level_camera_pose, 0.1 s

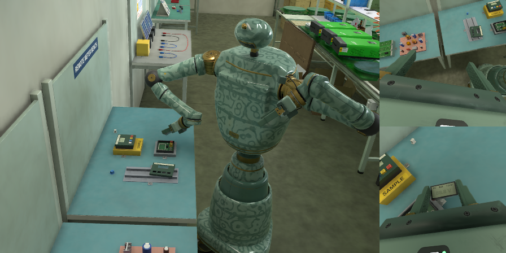R -73 954 1746, -65 60 47, 59 0 81, 55. L 287 574 1147, -74 67 2, 29 30 91, 110. Base. Camera 1774, 2 47 88, 100 -5 0
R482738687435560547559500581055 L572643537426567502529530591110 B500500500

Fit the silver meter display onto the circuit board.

R480738681429560536545500589048
